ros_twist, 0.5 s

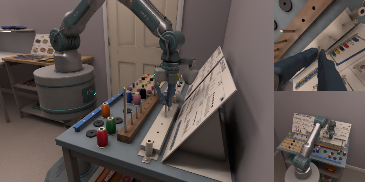R 650 -188 90, 0 0 -100, 91 42 0, 6. Base. Camera 716 -834 395, -27 89 -37, 95 30 1

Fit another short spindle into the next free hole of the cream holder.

twist: {linear: {x: 0.001, y: -0.002, z: -0.036}, angular: {x: 0.01, y: -0.01, z: 0.00}}
gripper: {position: 0.000}
cmd_vel: {linear: {x: 0.000, y: 0.000}, angular: {z: 0.000}}
